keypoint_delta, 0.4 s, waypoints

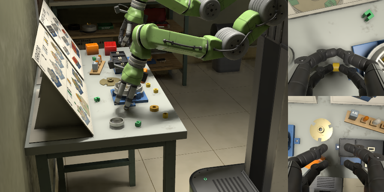R -80 464 1594, -33 94 -9, -26 0 97, 30, tips 18 -23 146, 18 23 147, -18 23 146, -18 -23 147. L -84 578 1253, -35 94 1, 4 0 100, 0, tips 18 6 143, 18 -5 142, -18 -12 146, -18 13 146. Base. Camera 605, 0 40 91, 100 1 0

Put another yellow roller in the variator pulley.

Rt500500500i500500500m500500500r500500500 L500491500500501510500501490t500507503i500493504m500499500r500500501 B500500500
